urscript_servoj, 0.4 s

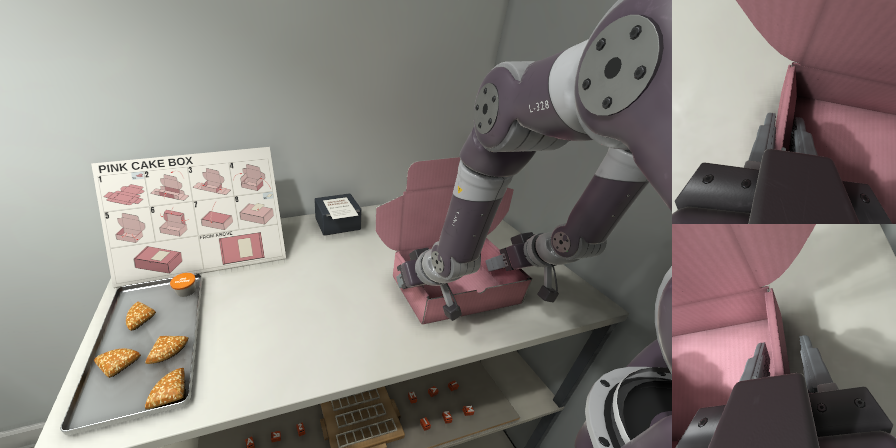R joints -11 49 53 70 15 -34 -3, 544 -127 905, 66 -1 -75, -2 -100 0, 40. L joints -12 55 44 72 14 -31 -3, 555 113 899, 64 -1 -77, -1 -100 0, 22. Torso joints 877. Base. Camera 33 425 1418, 82 -22 -53, -26 -96 -1
servoj([-0.1958, 0.8638, 0.9213, 1.2137, 0.2619, -0.5884, -0.0538]) # right
rq_move(146) # right
servoj([-0.2057, 0.9610, 0.7604, 1.2596, 0.2442, -0.5382, -0.0585]) # left
rq_move(195) # left
set_torso([0.877])
set_base([0.000, 0.000, 0.0000])

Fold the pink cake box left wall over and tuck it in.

servoj([-0.1956, 0.8619, 0.9220, 1.2153, 0.2618, -0.5889, -0.0536]) # right
servoj([-0.2003, 0.9706, 0.7783, 1.2515, 0.2154, -0.5929, -0.0438]) # left
rq_move(230) # left
set_base([0.000, 0.000, -0.0001])
